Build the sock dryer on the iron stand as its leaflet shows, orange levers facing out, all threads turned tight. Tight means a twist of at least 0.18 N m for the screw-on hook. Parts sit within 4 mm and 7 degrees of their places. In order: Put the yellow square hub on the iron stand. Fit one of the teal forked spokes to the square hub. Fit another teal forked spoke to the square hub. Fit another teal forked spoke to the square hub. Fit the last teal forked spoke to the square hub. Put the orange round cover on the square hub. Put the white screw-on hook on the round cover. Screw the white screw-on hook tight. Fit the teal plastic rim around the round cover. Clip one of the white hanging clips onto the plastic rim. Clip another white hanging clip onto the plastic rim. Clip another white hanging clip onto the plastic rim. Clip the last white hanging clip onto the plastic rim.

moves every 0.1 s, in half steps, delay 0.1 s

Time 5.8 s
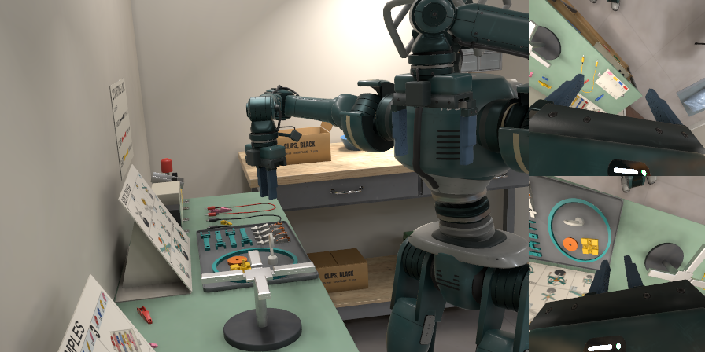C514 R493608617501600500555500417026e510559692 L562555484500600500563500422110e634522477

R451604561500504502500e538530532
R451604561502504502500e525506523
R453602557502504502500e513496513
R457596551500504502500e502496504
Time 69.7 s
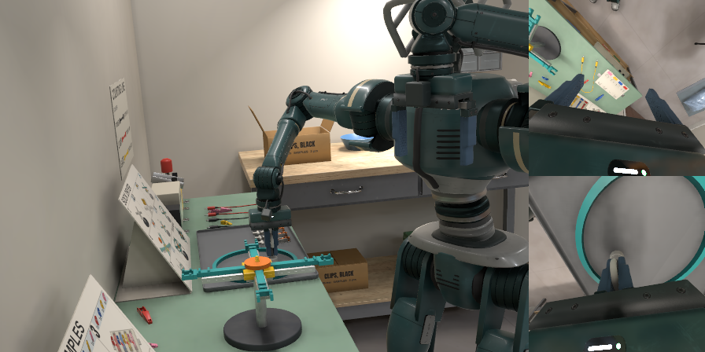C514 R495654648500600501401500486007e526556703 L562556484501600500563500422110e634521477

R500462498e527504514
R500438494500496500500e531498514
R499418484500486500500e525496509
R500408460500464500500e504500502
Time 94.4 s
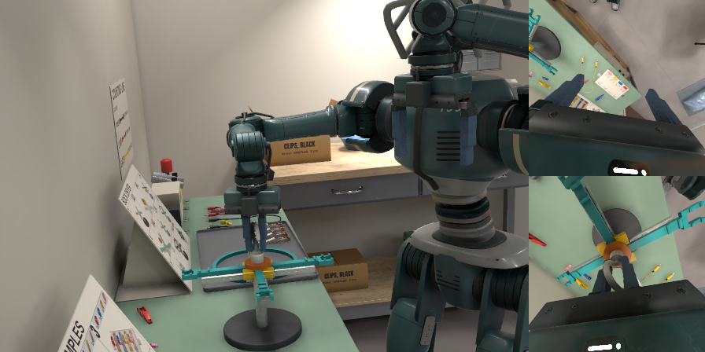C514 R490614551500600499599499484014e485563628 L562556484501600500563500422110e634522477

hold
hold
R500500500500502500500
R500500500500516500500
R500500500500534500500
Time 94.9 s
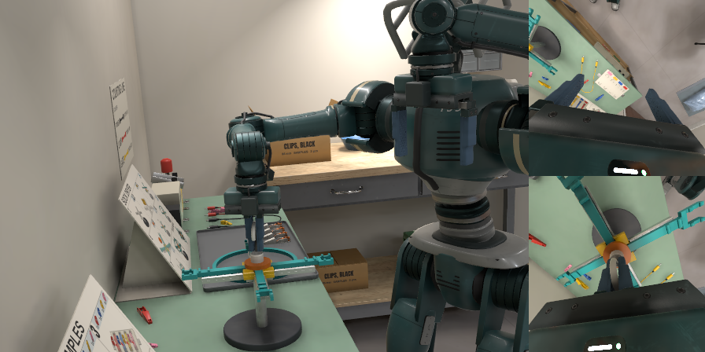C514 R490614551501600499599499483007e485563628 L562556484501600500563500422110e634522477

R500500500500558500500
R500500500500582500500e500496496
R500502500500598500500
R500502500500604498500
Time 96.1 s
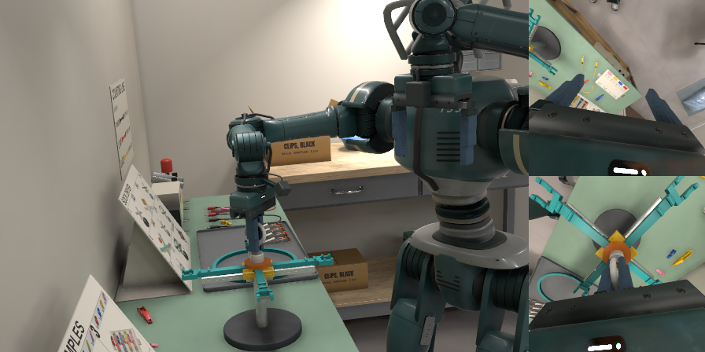C514 R490614551500600499435500424007e485564628 L562556484501600500563500422110e634522477

R500502498498608500500e500498498
R500502498500608500500
R500502498498608500500
R500502500498606500500
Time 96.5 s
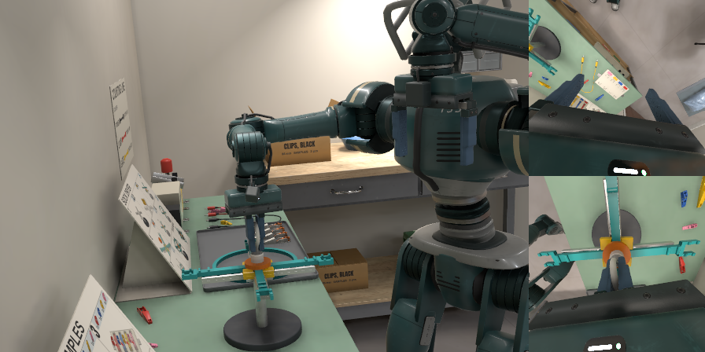C514 R490614551500600500401500484007e485564627 L562556484501600500563500422110e634522477

R498502500498594500500
R498502500498580500500
R498502500498564500500
R498502500498550502500
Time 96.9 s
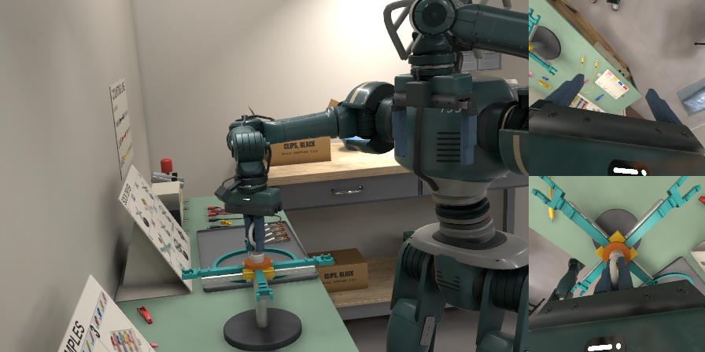C514 R490614551501600500417501556007e485565627 L562556484501600500563500422110e634522477

R500502500498538502500
R498502500498530502500
R498502500498520502500
hold
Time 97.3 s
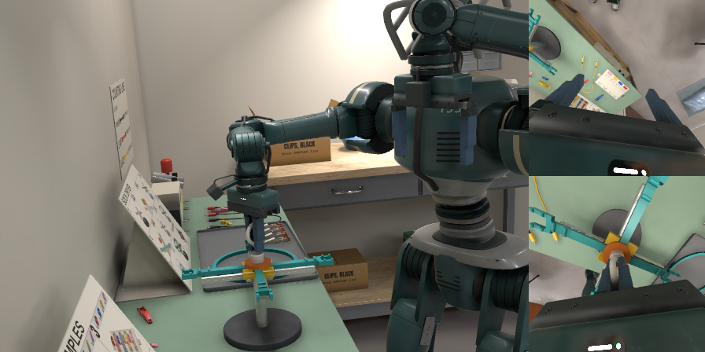C514 R490614551501600500434501575007e485566627 L562556484501600500563500422110e634522477

hold
hold
hold
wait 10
R498502500498500502527
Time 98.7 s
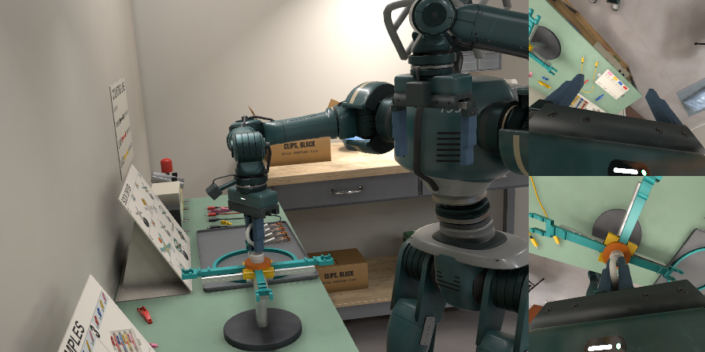C514 R490614551501600500435501576007e485566627 L562556484501600500563500422110e634522477

hold
hold
hold
hold
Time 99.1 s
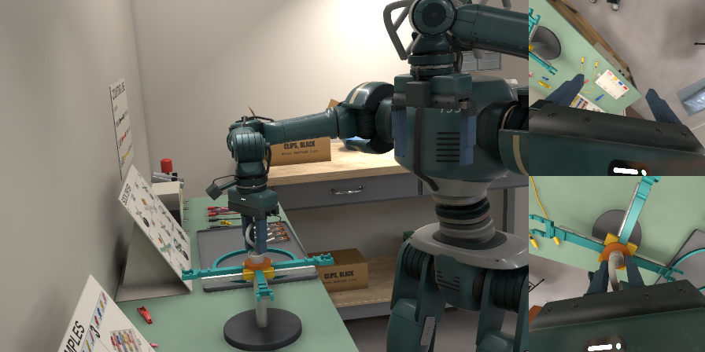C514 R490614551501600499435501576033e485566628 L562556484501600500563500422110e634522477

hold
R500490500
R502472500
R502454500
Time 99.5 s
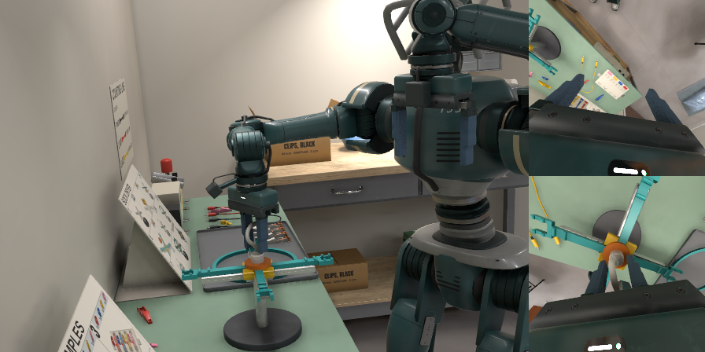C514 R490613551500600499435501576034e485566628 L562556484501600500563500422110e634522477

R502442500
R498432508
R495428522
R489446553500498500492e499470544
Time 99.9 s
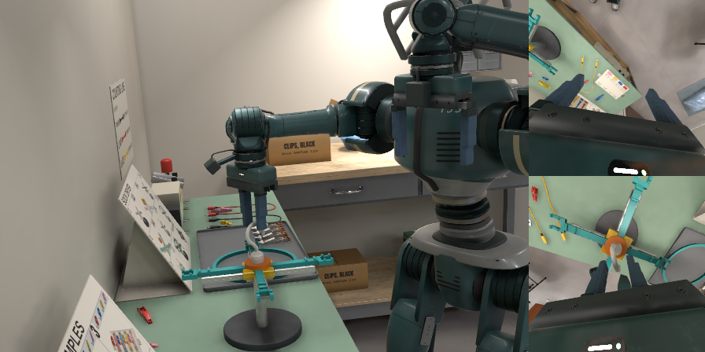C514 R489599552500600499435501576034e485560628 L562556484501600500563500422110e634522477

R479482591
R473514616500498500500
R473532622502496500500
R473542620502496500500
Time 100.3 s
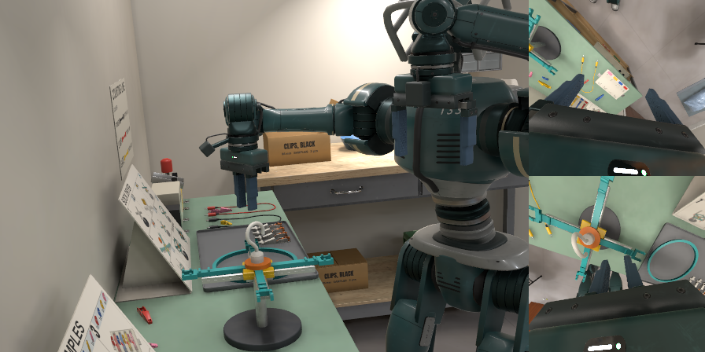C514 R485597572500600498434501575026e486558644 L562555484501600500563500422110e633523478

R473546618502496500500
R473548616502496500500
R475550616502496500500
R475552616500496500500
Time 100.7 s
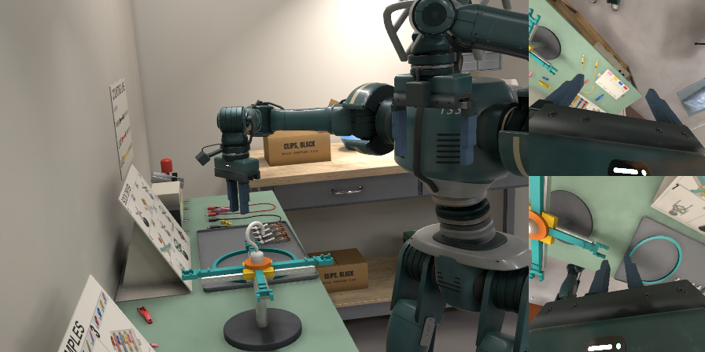C514 R478607598500600499432501573026e493562669 L562555484501600500563500422110e633523478

R475554614500496500500
R474556612
R474558610502498500500
R474558610502496500500
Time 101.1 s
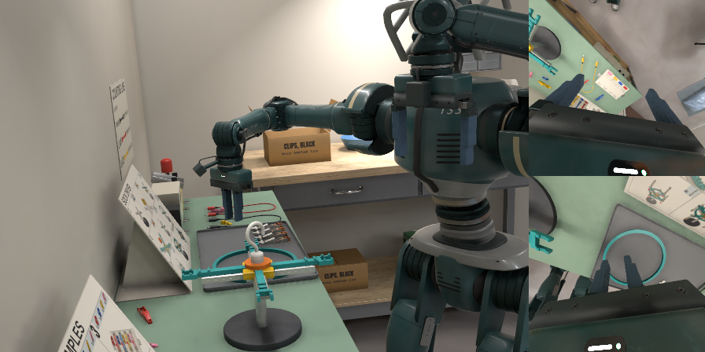C514 R472619622500600499430501571026e507561689 L562555484501600500563500422110e633523478

R474562608500496500500
R476564608500496500500
R476568606
R478572597500496500500
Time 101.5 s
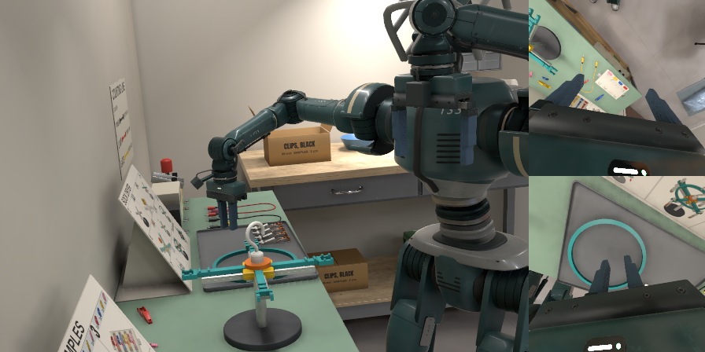C514 R466635648500600499428501569026e519557699 L562555484500600500563500422110e633523478

R479576587
R484570567500498502500
R490558537
R495538514
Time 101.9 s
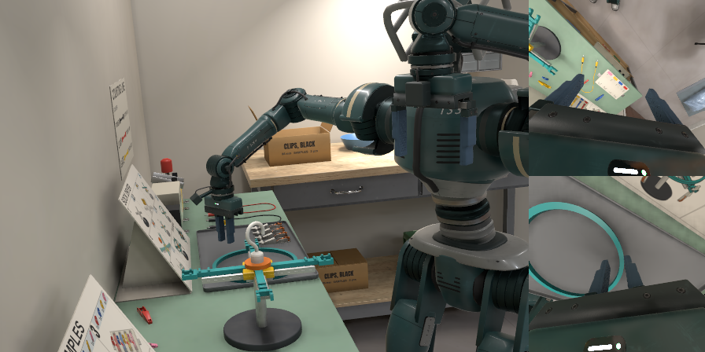C514 R462650663500600498427501568026e519557699 L562555484501600500563500422110e633523478

R498516504
hold
R500500500
hold
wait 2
